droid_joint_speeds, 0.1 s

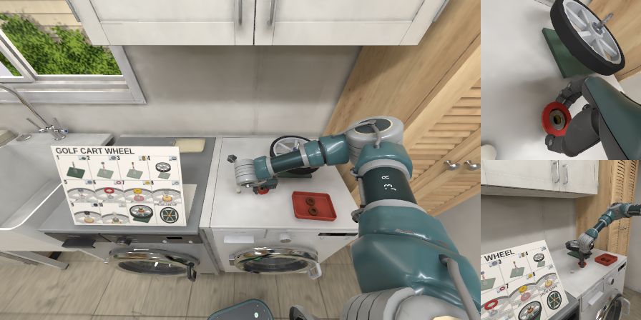R joints 91 43 -120 111 -126 93 -38, 493 -223 882, 1 -3 -100, 40 -91 3, 51, tips 15 14 124, 24 80 125, 6 79 125, -10 40 66, -21 39 59. Torso joints 729. Base. Camera 132 -26 1453, 68 -19 -71, -27 -96 0

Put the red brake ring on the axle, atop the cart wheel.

[0.00, 0.00, 0.00, 0.00, 0.00, 0.00, 0.00, 0.63, 0.000, 0.009, 0.000, 0.000, 0.000, 0.000, 0.000, -0.011, 0.000, 0.000, 0.000, 0.000, 0.000, 0.000, 0.000, 0.000, 0.000, 0.000, 0.00]
